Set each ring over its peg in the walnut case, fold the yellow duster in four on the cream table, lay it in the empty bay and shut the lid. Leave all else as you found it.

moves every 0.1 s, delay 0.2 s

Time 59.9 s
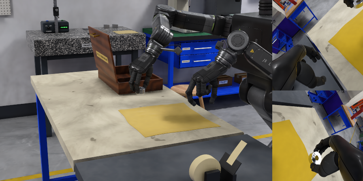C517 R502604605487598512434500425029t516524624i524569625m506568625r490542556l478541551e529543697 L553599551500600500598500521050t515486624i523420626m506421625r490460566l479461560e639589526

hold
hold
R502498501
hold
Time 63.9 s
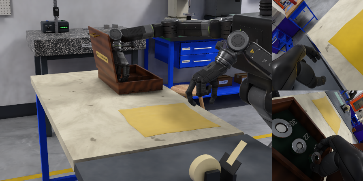C517 R478623704485599491549500413029t516524624i524569625m506568625r490542556l478541551e541564750 L553599552500600500598500521050t515486624i523420626m506421625r490460566l479461560e639590527

R501509499t501527491i499486496m499486494r500501499l500501500
R501509500
R501505500
hold
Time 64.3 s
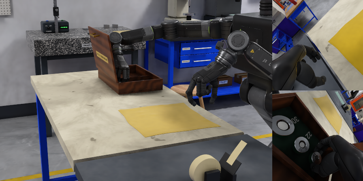C517 R478627704485599491549500413029t515524624i524569625m506568625r490542556l478542551e541566750 L553599552500600500598500521050t515486624i523420626m506421625r490460566l479461560e639590527

hold
hold
R501499500500501500500t501514497i499494499m500493498 L496503509500498500500t500498500i500501500m500501500
R501499500500502500500t501500500i500500501m500499500 L490508520499496500500t500491499i500504499m500504499r500500498l500499499
R501499500500503500500t500499500i500501500m500501500 L484514532499494500500t500497500i500501500m500501500r500500499l500499500
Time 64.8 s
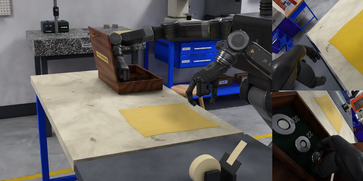C517 R478628704485599491549500413029t514524624i525568625m505568625r490543556l478542551e541566749 L553599552500600500598500521050t515486624i523420626m506421625r490460566l479461560e639590527

R501497501t500499500i500502500m500501500 L480517538500493500500t500491499i500505500m500504500r500500499l500500499
R501488501t500499500i500503500m500502500 L478518542500492501500t500503500i500501500m500500501r500500501l500500501
R501477500500499501500t500498500i500503500m500503500 L477518541500493501500
R503467497t500494500i499507500m500508500r500499504l501498503 L483518532500494500500
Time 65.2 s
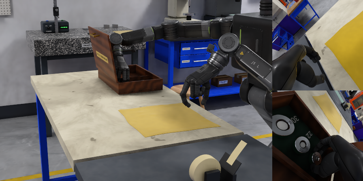C517 R478627704485599492547500411033t514522624i525570625m505570626r490543556l478542551e542566750 L548604561500600500596500527042t515480624i523423625m506423625r490460565l479461559e629594531

R506464493500502500500i499505500m501507500r500499503l500499503 L489518521i500499500
R513468482501509500500i499504500m501504500r500498507l501498505e508485513 L496512509500498500500
R519475471501515500500t501499500r500499504e512487517
R524481465500519500500e516489520
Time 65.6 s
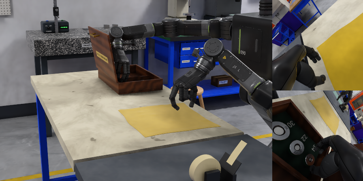C517 R478618703485598492546500411044t514517624i525576626m505577626r490542558l478541553e543563752 L540611574500600500594500535044t515483624i523424625m506424626r490460566l479461560e618600539

R523485465500520500500r500500502l500500502
R521488467500521500500r500499503
R519490469500521499500r500500502l500500502
R517493472500521498500r500500502
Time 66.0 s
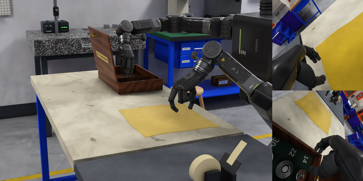C517 R486610692483599497526501403046t515516624i524577626m506578626r490541563l479540557e548558759 L540613575500600500593500536044t515483624i523423625m506424626r490460566l479461560e617601540

R516495474500521498500l500500501
R514496475500520498500l501500501
R513496476500520498500
R512497477500520498500
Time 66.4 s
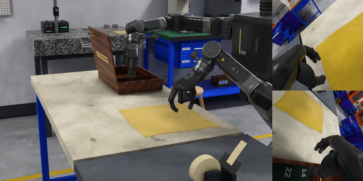C517 R492608681485599502498502400046t515516624i524577626m506578626r490540566l478540559e549557761 L539613575500600500593500536044t515483624i523423625m506424626r490460566l479461560e617601540

R511498478499521498500
R511499479499521498500e495492494
R511500479499521497500
R511499479499520498500
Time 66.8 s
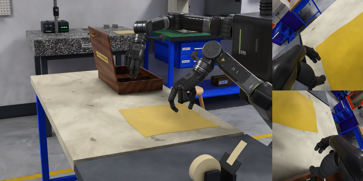C517 R496607673488599506472502404046t515516624i524577626m506578626r490540566l479539559e548555759 L539613575500600500593500536044t515483624i523423625m506424626r490460566l479461560e617601540

R512501478499521498500
R512500477498521498500
R512500476498521498500 L501499500
R514500474498521498500
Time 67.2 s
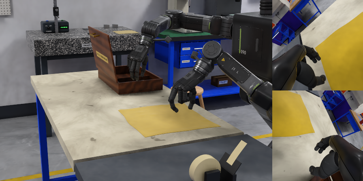C517 R500607665493599507448502415046t515516624i524577626m506578626r490540566l479539559e545553755 L540613575500600500593500536044t515483624i523423625m506424626r490460566l479461560e618601540

R515501471498520498500e483496473
R518502467497521498500e481496466
R520503463497521499500e480496462
R523503458497521499500
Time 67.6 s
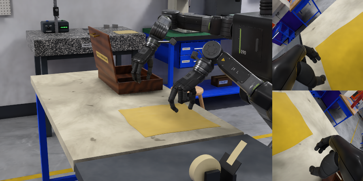C517 R505608655497600506427502432046t515516624i524577626m506578626r490540566l479539559e539552747 L539613575500600500593500536044t515483624i523423625m506424626r490460566l479461560e618601540

R525505455497519499500
R523509460497517500500
R518512470498513500500
R510509483498508500500
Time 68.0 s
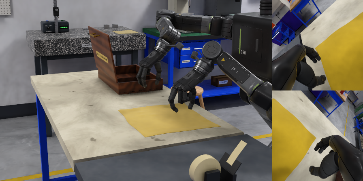C517 R513610640500600502411501454046t515516624i524577626m506578626r490540566l479539559e532552730 L539613575500600500593500536044t515483624i523423625m506424626r490460566l479461560e618601540

R504503494499503500500
R501499500
hold
hold
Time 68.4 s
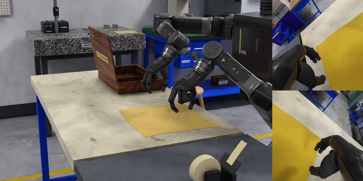C517 R518613632500600500406500465046t515516624i524577626m506578626r490540566l479539559e529554719 L540613575500600500593500536044t515483624i523423625m506424626r490460566l479461560e618601540

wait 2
R501500500 L501499500
hold
L501499500
hold
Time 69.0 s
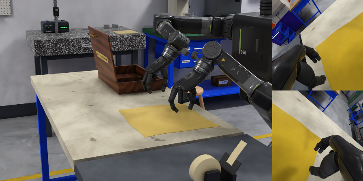C517 R518613632500600500406500465046t515516624i524577626m506578626r490540566l479539559e529554719 L540613575500600500593500536044t515483624i523423625m506424626r490460566l479461560e618601540

hold
Lt500501501i500498501m500500499
Lt500507502i499491502m499510495
Lt500517501i496481501m499523480
Lt500524499i494480499m499530462
Lt500521497i494483497m500521458
Lt500514497i498489497
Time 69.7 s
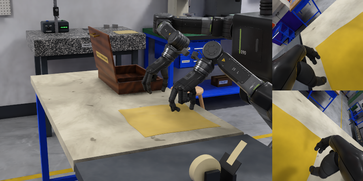C517 R518613632500600500406500465046t515516624i524577626m506578626r490540566l479539559e529554719 L540613575500600500593500536051t515490626i522413627m506435618r490460566l479461560e618601540

Li497494498m501502487
Li498497499m501501495
hold
Lm500500499
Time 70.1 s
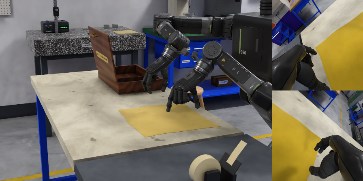C517 R518613632500600500406500465046t515516624i524577626m506578626r490540566l479539559e529554719 L540613575500600500593500536071t515512623i517395624m506456577r490460566l479461560e618601540

Rt500499500i499502500m500499499
Rt500493501i498509501m499490495
Rt500483501i495518501m499474479
Rt500477499i494520499m500469460
Rt500479497i494518497m501480461
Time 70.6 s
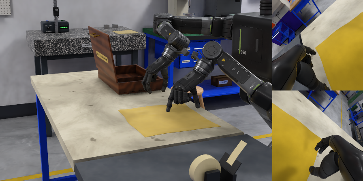C517 R518613632500600500406500465048t515514625i523580626m506575624r490540566l479539559e529554719 L540613575500600500593500536072t515513623i515394623m506457574r490460566l479461560e618601540

Ri496511497m501492475
Rt500494499m501499489
Rm500499494
Rm500500496
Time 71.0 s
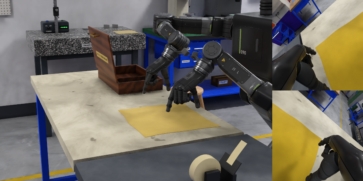C517 R518613632500600500406500465069t515490623i516604624m506544581r490540566l479539559e529554719 L540613575500600500593500536072t515513623i515394623m506457574r490460566l479461560e618601540

hold
hold
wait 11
R501510501t500503501i499490502 L501510500t500490502i500510502
R501521501t500509502i499484502e499509499 L501522500t500485502i500516502
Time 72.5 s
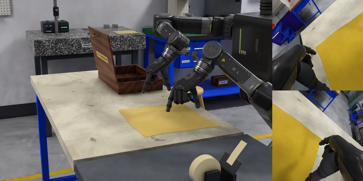C517 R518613632500600500406500465072t515488623i516605624m506544575r490540566l479539559e529554719 L540613575500600500593500536072t515513623i515394623m506457574r490460566l479461560e618601540

R501531501t500511501i500483501e499514497 L501532500t500483501i500516501
R500531501t500512500i500488500e500516496 L501532500t500488500i500512500
R501529501t500510500i500496500e500516498 L501529500t500496500i500505500
R501525501t500507500i500499500 L501525501t500496500
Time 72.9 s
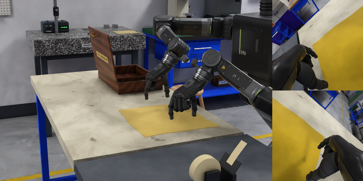C517 R518622632500600500406500465053t515498625i515588625m506544575r490540566l479539559e529557718 L540622574500600500593500536048t515496625i515411625m506457574r490460566l479461560e621604540

R501519501t500506501i501491500m500500499r500500499 L501520501t500492500i500505500m500500499r500500499l500500499
R501513501t500501500i500499500r500500501 L501513500t500498500i500502500m500499500r500501500l500501500
Rt500503500r500500501 Lt500497500i500505500m501500500r500500499
R501504501t500501499 L502505500t500501500i500499500m500500501r500500501
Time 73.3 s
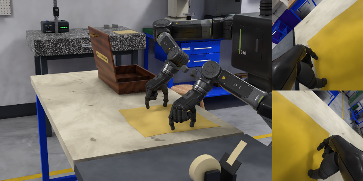C517 R518631632500600500406500465040t515507625i515581625m506544574r490540566l479539559e529563717 L540631574500600500593500536038t515490624i515416625m506457574r490460566l479461559e625607541

Ri500496500
Rt501507500i501489499m500500498r500500497l500500499
Rt501512500i501485499m500500497l500500497 Lt500502500l500499500
R501503501m500500497r500500497 L501504500t500496500i500505500
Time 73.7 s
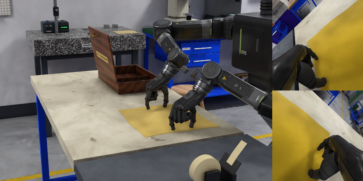C517 R518631632500600500406500465041t515507624i515583625m506544574r490540567l479540559e529564717 L540631575499600500593501536038t515489624i515416625m506456575r490460566l478462560e625608541

R500501501t501514499i501490499m500500497r500500497l501500497 L501502500
Rt501513499i501492499m500500497r500500497 Lt500495500
Rt501511499i501493499m500500497r500500497l501501498 Li500505500
Rt500509499i500493499m500500497r500500497l500500498 Lt500496500i500505500
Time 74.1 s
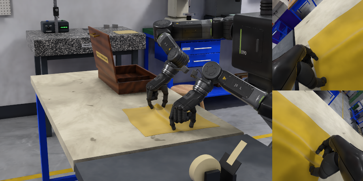C517 R518631632501600500406501465022t515518624i516567624m506544570r490540562l479540556e529564717 L540631575500600500593500536035t515488624i515419625m506456575r490460567l478461560e625608541

Rt501508499i500494499m500500497l500500498 L501502501t500496500i500505500
Rt500507499i500494499m500500497r500501497l500500498 Lt500496500i500505500
Rt500505499i500495499m500500497l500501498 Lt500496500i500505500
Rt500504499i500495499m500501498 Lt501496500i501505500
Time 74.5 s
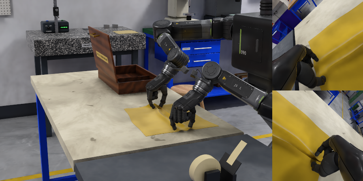C517 R518631632500600500406500465008t516529623i517559623m506544566r490540559l479540553e529564717 L540631574499600500593501536030t514485624i515423625m506456575r490460567l478461560e625608541

Rt500504500r500501498l500501499 Lt501496500i501505500
Rt500504500i500497500l500501499 Lt500496500i500505500
Ri500497500r499501499 Lt500496500i500505500
Rt500503500i501496500r499502499 Lt500496500i500505500
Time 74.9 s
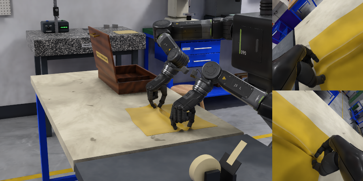C517 R518631632500600500406500465001t516533622i517554622m506545563r490541557l478541551e529564717 L540631574499600500593501536025t515481624i515427625m506456575r490460567l478461560e625608541

Rt500504499i501495499 Lt500496500i500505500
Rt500505499i501495499 Lt500496500i500505500
Lt500496500i500506500
Rt500505499i500495499 Lt500495500i500506500
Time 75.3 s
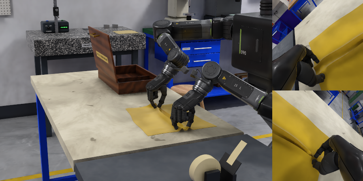C517 R518631632500600500406500465000t516535622i517553623m506545563r490543556l478542551e529564717 L539631575499600500593501536020t515478624i515430626m506457575r490460567l478461560e625608541

Rt500506499 Li500506500
Ri501494498 Lt500495500i500506500
Rt500507498i501494498 L501502500t500495500i500506500
Ri501493498 Lt500495500i501506500
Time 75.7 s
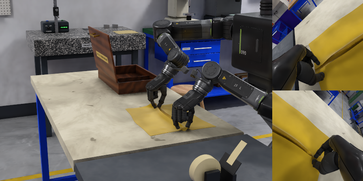C517 R518631632500600500406500465000t516535623i517552624m506545563r490543556l478542551e529564717 L540631575499600500593501536012t515474624i515437626m506456575r490460567l478461560e625608541

Rt500507498 Lt500495500i501507500
Lt500495500i501508500
Rt500508498 Lt500495500i501508499
Ri501493497 Lt499495500i501509498
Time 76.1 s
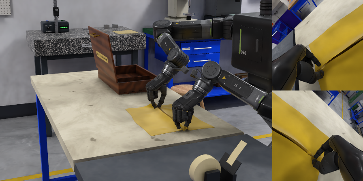C517 R518631632500600500406500465000t516535623i517551624m506545563r490543556l478542551e529564717 L539631574499600500593501536005t515469625i516441627m506456575r490460567l478461560e625608541

Lt499494500i501508498
Lt500493499
Lt500497499i501502499
Rt500508498 Lt500492498i501507498m500500499r500500499l501500499
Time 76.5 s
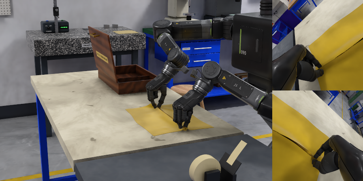C517 R518631632500600500406500465000t516535623i517552624m506545563r490543556l478542551e529564717 L540631575499600500593501536000t515465625i516448626m506456575r490460567l478461560e625608541

R500500501 L501502500t501488496i502511496m500500497r500500497l501500497
R500496501 L501497500t501484495i502513495
R500490501i501492497 L501491500m500500497r500500497l501500497
R499482500t500508497 L499483500m500500497r500500497l501500498
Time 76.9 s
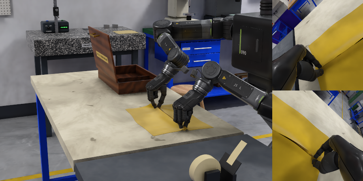C517 R518631632500600500406500465000t516535623i517552624m506545563r490543556l478542551e529564717 L540631575500600500593500536000t516464625i517449625m506456573r490460565l479461558e625608541

R498474499 L498475500m500500497r500500497l500500498
R496468499e500480501 L496468499m500500497r500500497l500500498
R494464498t500508498 L494464498m500500497r500500497l500500498
R488462496 L488462496m500500497l500499498
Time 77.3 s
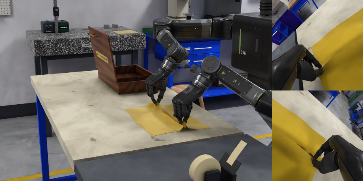C517 R517624632500600500406500465000t516536623i517550624m506545563r490543556l478542551e529561718 L539624574500600500593500536000t515464625i517449625m506456569r490460561l479460555e623606541

R483463493 L482462494m500500497r500499497l500499498
R476464491 L476464491m500500497l500499498
R471466489 L471466489
R467468488t500508497e500484490 L468468488m500499498r499499499l500499499
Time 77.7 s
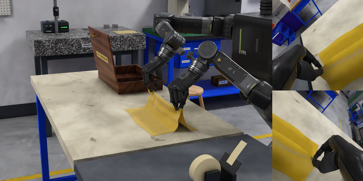C517 R512611630500600500406500465000t516536623i517551624m506545563r490543556l478542551e529554718 L534611572500600500593500536000t515463625i517449625m506456565r490460558l479460553e615600541

R466469488 L466469488
R466470488 L466471488r500499499e474474506
R466471488 L466471488r500498499
R469473488 L469473489
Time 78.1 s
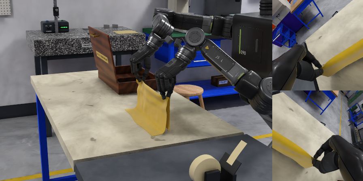C517 R499599625500600500406500465000t516536623i517551624m506545563r490543556l478542551e529548714 L521599567501600500593499536000t515463625i517449625m506455563r490459557l478459551e604592543

R473477490 L473477490
R484485494 L483485494
hold
hold
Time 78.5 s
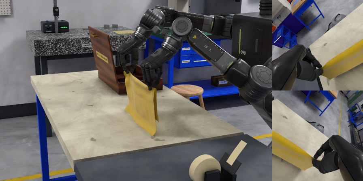C517 R488590620501600500406501465000t516536623i517551624m506545563r490543556l478542551e529544708 L509590563501600500593499536000t515463625i517450625m506455563r490457556l478458551e596583546

R501498501
hold
L501499500
hold
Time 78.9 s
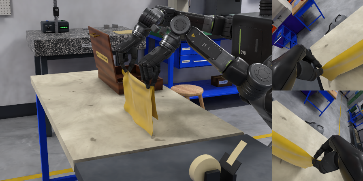C517 R487589620500600500406500465000t516536623i517551624m506545563r490543556l478542551e529544706 L509589563500600500593500536000t516463625i517450625m506455563r490457556l478458551e594581546

hold
hold
hold
hold
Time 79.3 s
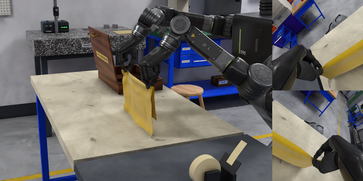C517 R487589620500600500406500465000t516536623i517551624m506545563r490543556l478542551e529544706 L509589563500600500593500536000t516463625i517450625m506455563r490457556l478458551e594581546

R511508504 L510507504
R520517508 L520516508
R529526511e500507517 L529525511
R531527512 L532527512
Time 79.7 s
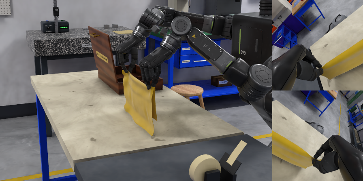C517 R489591621500600500406500465000t516536623i517551624m506545563r490543556l478542551e529544707 L510591563500600500593500536000t516463625i517450625m506455563r490457556l478458551e595582546

R533528513 L533529512
R533529513 L533530512
R533530513 L533529513
R533529512 L533529513
